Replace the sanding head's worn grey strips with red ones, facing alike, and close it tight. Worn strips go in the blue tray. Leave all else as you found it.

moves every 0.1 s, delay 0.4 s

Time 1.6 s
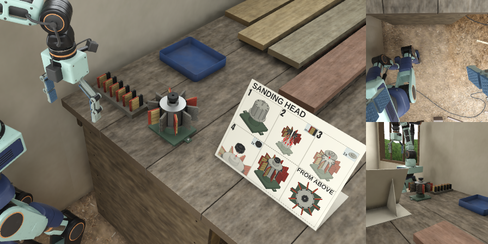C543 R434690463501600500587499450138e348604460

hold
B505498500
B517494500
B532488500
B543483500
B547481500
B545483500
B534487500
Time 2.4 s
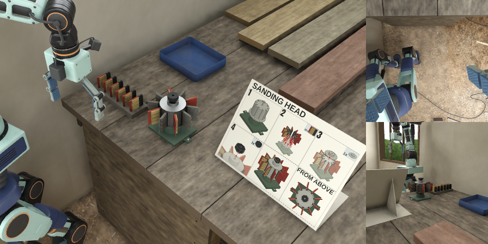C543 R437690466501600500587499450138e350604461

B520492500
hold
hold
hold
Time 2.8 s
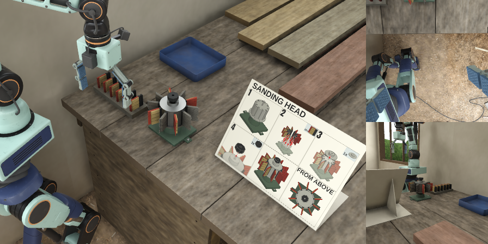C543 R454690480501600500587499450138e366604474

hold
hold
hold
R503502504500507500460
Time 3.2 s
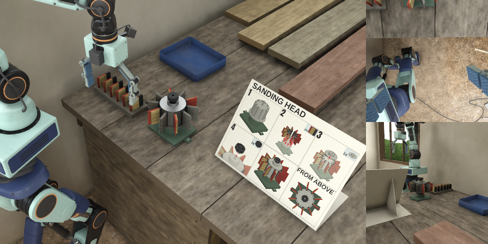C543 R456690481501600500587499450138e370604478

R508505510500515500460
R515509519500528500460
R521513526500539500460
R525515530500546501460
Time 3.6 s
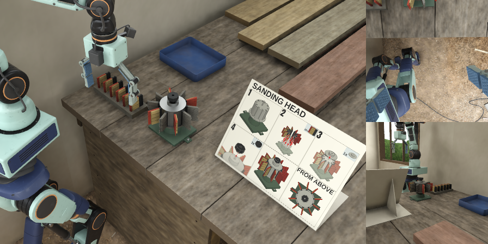C543 R456690482501600500586499449138e370604478

R526515532500548500460
R526516532500550500464
R525515532500549500500
R525515532500549500500
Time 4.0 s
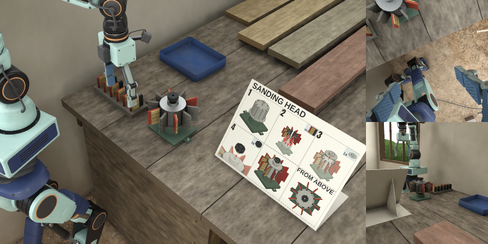C543 R463694491500600500554499416098e377602487

R526515533500550499500
R526515532500549499500
R526515532500549499500
R526516532500550500500e524518539
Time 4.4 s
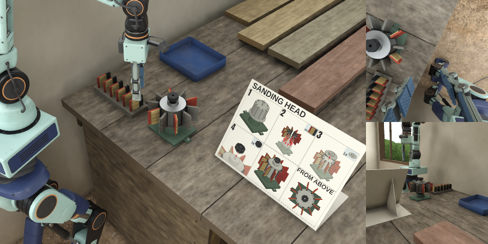C543 R474700505499600499483499401055e391603503

R525516532500549500500e522521540
R526516532500550499500
R525516531500548499500
R521520526500541500500
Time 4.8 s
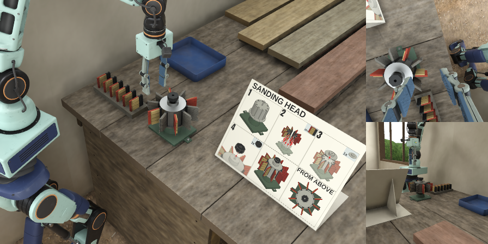C543 R486707519499600499421499439055e402608519

R517524521500533500500
R509522511500519499500
R503517503500507499500
R500509500
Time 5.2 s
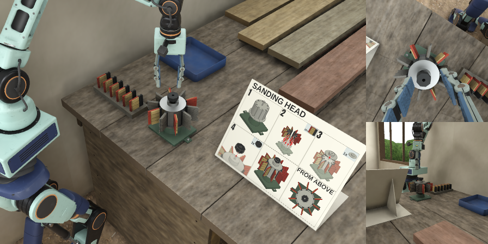C543 R497713532499600500400499506055e412619535

hold
hold
hold
hold
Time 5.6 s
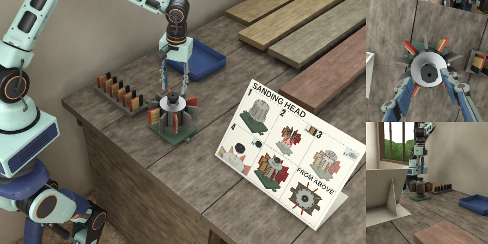C543 R500722537499600500405500530055e418626543

R499508501500503500500
R498516503500505500500
R498521504500506500500
R498520503500505500471
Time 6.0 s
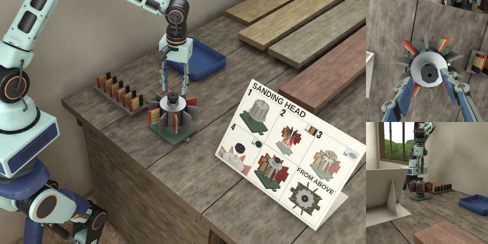C543 R500722537500600500404500530055e418626543

R499514501
R499508500
hold
hold
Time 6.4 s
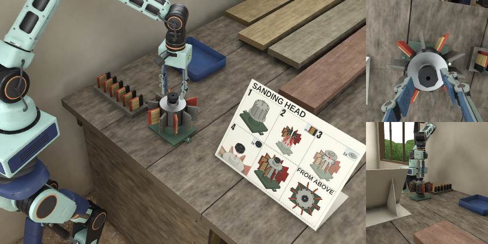C543 R499729538500600500407500536055e419628544

hold
hold
R500501500500483499500
R500501500501465499500
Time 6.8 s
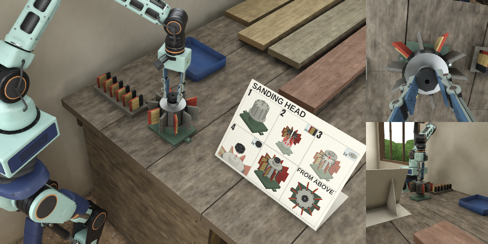C543 R499732538500600500407500537036e419629545

R500501500501453499500
R500501500501448499500
R500501500501445499500
R499500500502444499500
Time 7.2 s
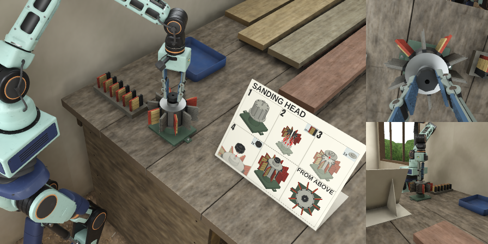C543 R499732538500600500402500521036e419629545

R499500500502444499500
R499500500502445500500
R499500500503444500500
R499500500503445500500
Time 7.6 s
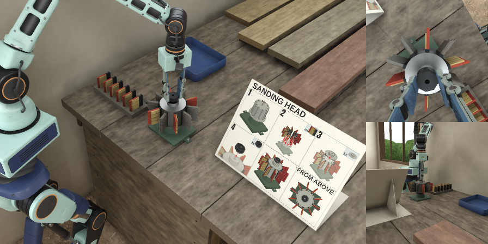C543 R499732538500600499415499447036e421625538

R498500500503444500500e502495485
R498499500503445500500
R498499499503444500500
R498499499503444500500
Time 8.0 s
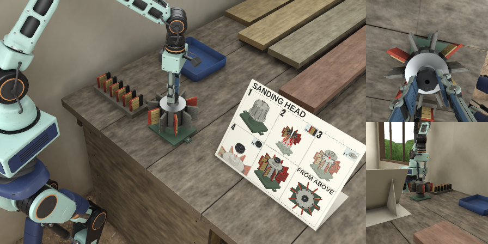C543 R500732538500600498482498402036e422623532

R498499499503445501500
R499499499503445501500
R499499499503444501500
R499498499502444501500
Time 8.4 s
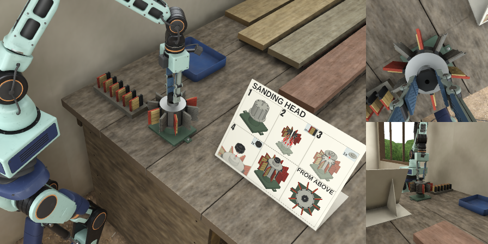C543 R500732538501600498560498420036e423621526

R499498499502445501500
R499498499502445501500
R499498499501445501500
R499498499501446501500
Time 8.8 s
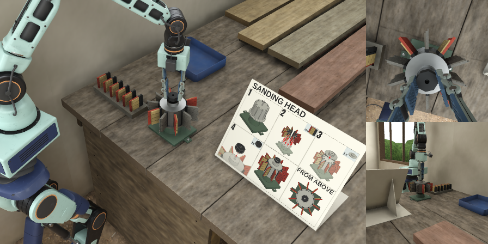C543 R499732538502600499599498489036e425620520

R499498499502453500500
R500497499502462500500
R500497499501478500500
hold
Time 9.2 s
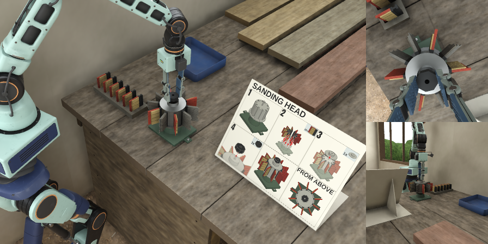C543 R499732538501600499575500566036e427619514

hold
R500498500501500500516
hold
R499498500
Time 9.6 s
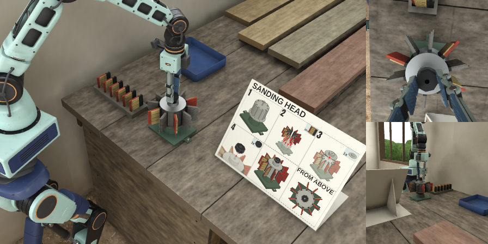C543 R499732538500600499538501592036e428620510

R499500500
R500501500500503501500
R500501500500517501500
R500501500500533500500
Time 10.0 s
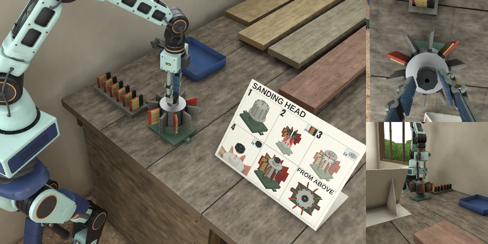C543 R499731538501600500538500592052e428619510

R500500500499545500500
R500500500499553501500
R500500500499555501500
R500501500499556501500e495501517
